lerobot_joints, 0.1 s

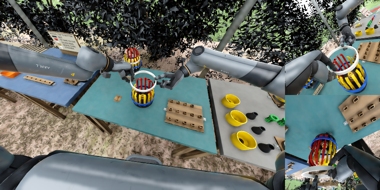R joints 71 66 -71 99 145 -65 126, 520 -29 243, -12 99 1, -36 -3 -93, 1, tips 15 32 123, 24 54 125, 6 44 64, -13 42 57. L joints -38 139 22 125 22 7 96, 503 122 254, 6 -20 -98, -73 66 -18, 0, tips 15 -38 124, 24 -56 125, 6 -45 63, -14 -42 56. Torso joints 682. Base. Camera 124 8 622, 61 7 -79, 11 -99 0
{"right_j1.pos": 71.1, "right_j2.pos": 65.5, "right_j3.pos": -70.6, "right_j4.pos": 99.4, "right_j5.pos": 145.4, "right_j6.pos": -64.7, "right_j7.pos": 125.9, "right_grip.pos": 1, "right_thumb_x.pos": 15.5, "right_thumb_y.pos": 32.2, "right_thumb_z.pos": 123.2, "right_index_x.pos": 24.1, "right_index_y.pos": 54.4, "right_index_z.pos": 124.7, "right_middle_x.pos": 5.6, "right_middle_y.pos": 44.1, "right_middle_z.pos": 63.9, "right_ring_x.pos": -13.5, "right_ring_y.pos": 41.9, "right_ring_z.pos": 56.6, "left_j1.pos": -38.4, "left_j2.pos": 139.3, "left_j3.pos": 22.3, "left_j4.pos": 125.0, "left_j5.pos": 21.9, "left_j6.pos": 6.7, "left_j7.pos": 96.4, "left_grip.pos": 0, "left_thumb_x.pos": 15.1, "left_thumb_y.pos": -38.2, "left_thumb_z.pos": 123.7, "left_index_x.pos": 24.3, "left_index_y.pos": -56.0, "left_index_z.pos": 125.5, "left_middle_x.pos": 5.6, "left_middle_y.pos": -44.8, "left_middle_z.pos": 63.4, "left_ring_x.pos": -13.5, "left_ring_y.pos": -42.4, "left_ring_z.pos": 56.4, "t1.pos": 682.4, "forward.pos": 0.0, "left.pos": 0.0, "turn_left.pos": 0.0}

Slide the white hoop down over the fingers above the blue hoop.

{"right_j1.pos": 70.8, "right_j2.pos": 64.7, "right_j3.pos": -70.7, "right_j4.pos": 98.3, "right_j5.pos": 145.2, "right_j6.pos": -65.4, "right_j7.pos": 125.3, "right_grip.pos": 0, "right_thumb_x.pos": 19.6, "right_thumb_y.pos": 49.5, "right_thumb_z.pos": 117.8, "right_index_x.pos": 22.7, "right_index_y.pos": 38.2, "right_index_z.pos": 116.5, "right_middle_x.pos": 5.6, "right_middle_y.pos": 44.1, "right_middle_z.pos": 63.5, "right_ring_x.pos": -13.3, "right_ring_y.pos": 42.0, "right_ring_z.pos": 56.3, "left_j1.pos": -38.4, "left_j2.pos": 139.3, "left_j3.pos": 22.3, "left_j4.pos": 125.0, "left_j5.pos": 21.9, "left_j6.pos": 6.7, "left_j7.pos": 96.4, "left_grip.pos": 0, "left_thumb_x.pos": 16.1, "left_thumb_y.pos": -34.2, "left_thumb_z.pos": 123.7, "left_index_x.pos": 24.3, "left_index_y.pos": -59.5, "left_index_z.pos": 125.5, "left_middle_x.pos": 5.6, "left_middle_y.pos": -45.0, "left_middle_z.pos": 64.1, "left_ring_x.pos": -13.4, "left_ring_y.pos": -41.9, "left_ring_z.pos": 56.7, "t1.pos": 682.4, "forward.pos": 0.0, "left.pos": 0.0, "turn_left.pos": 0.0}
